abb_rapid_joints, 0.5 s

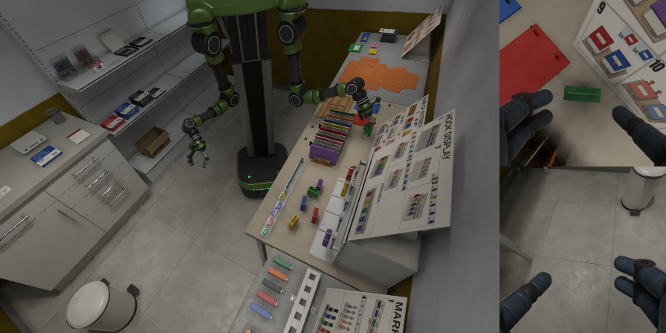R joints 46 -17 114 52 -85 50, 430 -399 -8, 60 -22 -77, -34 -94 1, 64, tips 0 -41 145, 12 40 146, -12 40 146. L joints 50 3 119 10 -78 133, 370 606 104, -8 40 -91, 98 18 -1, 61, tips 0 39 145, 12 -39 146, -12 -38 146. Torso joints 607. Base. Camera 1328 -20 996, -64 -5 -77, 6 99 -12
T_ROB_R: MoveAbsJ [45.8,-16.5,113.7,52.4,-85.0,50.1], vmax, fine, tool0;
T_ROB_R: g_MoveTo 64.0;
T_ROB_R: Set_thumb [0.0,-41.1,145.2];
T_ROB_R: Set_index [11.5,40.0,146.3];
T_ROB_R: Set_middle [-11.5,40.0,146.3];
T_ROB_L: MoveAbsJ [50.0,3.3,119.2,9.7,-78.1,133.5], vmax, fine, tool0;
T_ROB_L: g_MoveTo 60.7;
T_ROB_L: Set_thumb [0.0,39.3,145.1];
T_ROB_L: Set_index [11.5,-38.7,146.4];
T_ROB_L: Set_middle [-11.5,-38.3,146.4];
Set_torso [607.1];
Set_base [0.0,0.0,0.0];

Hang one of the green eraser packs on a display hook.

T_ROB_R: g_MoveTo 64.4;
T_ROB_R: Set_thumb [0.0,-41.4,145.3];
T_ROB_R: Set_index [11.5,40.4,146.3];
T_ROB_R: Set_middle [-11.5,40.4,146.3];
T_ROB_L: MoveAbsJ [51.6,1.9,114.1,11.3,-71.6,130.8], vmax, fine, tool0;
T_ROB_L: g_MoveTo 57.6;
T_ROB_L: Set_thumb [0.0,37.6,145.2];
T_ROB_L: Set_index [11.5,-37.7,146.4];
T_ROB_L: Set_middle [-11.5,-37.3,146.4];
Set_base [0.0,0.1,0.0];
